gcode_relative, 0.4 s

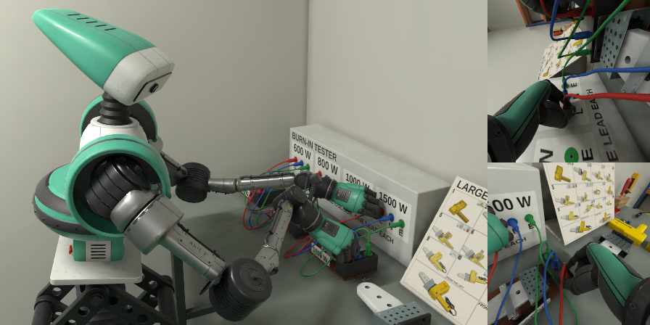R 579 -47 869, 35 33 -88, 70 -71 1, 10, tips 16 29 125, 15 65 125, 6 42 72, -10 40 64, -21 39 57. L 720 72 908, 88 6 -48, -17 96 -20, 0, tips 21 -47 120, 17 -50 124, 7 -44 66, -9 -40 59, -21 -40 53. Base. Camera 85 -1186 1559, 19 92 -34, 98 -21 -2

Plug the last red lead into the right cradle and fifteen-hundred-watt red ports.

T1 G91 G1 X-10.2 Y-8.4 Z11.2 A0.0 B0.0 C0.0 S10.3
T1 M100 (middle) 0.4 0.9 1.8
T1 M100 (little) -0.8 0.1 1.1
T2 G91 G1 X-1.3 Y-0.3 Z0.1
T2 M100 (thumb) 1.2 19.2 12.2
T2 M100 (index) -4.7 -22.9 17.1
T2 M100 (middle) 0.1 -0.1 -0.7
M100 (base) 0.4 0.0 0.0
